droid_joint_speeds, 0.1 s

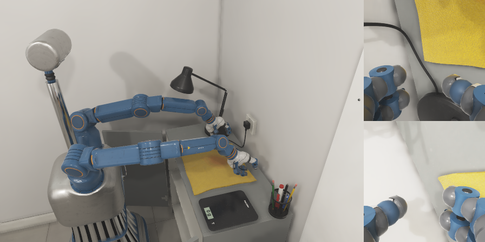R joints 21 65 38 51 -86 41 -119, 780 -293 892, 67 -17 -72, -60 44 -66, 34, tips 0 -29 116, 15 28 118, -15 28 118. L joints -26 77 -41 36 22 41 -2, 768 9 894, 58 -8 -81, -80 13 -58, 34, tips 0 30 116, 15 -27 118, -15 -27 117. Torso joints 90. Camera 273 -1136 1760, 19 82 -53, 97 -24 -4

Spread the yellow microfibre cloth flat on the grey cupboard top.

[0.10, -0.59, -0.26, 0.81, -0.36, -0.12, 0.70, 0.69, 0.000, 0.000, 0.000, 0.000, 0.000, 0.000, 0.000, 0.000, 0.000, -0.41, -0.15, -0.36, 0.22, -0.25, 0.11, 0.35, 0.69, 0.000, 0.000, 0.000, 0.000, 0.000, 0.000, 0.000, 0.000, 0.000, 0.000]
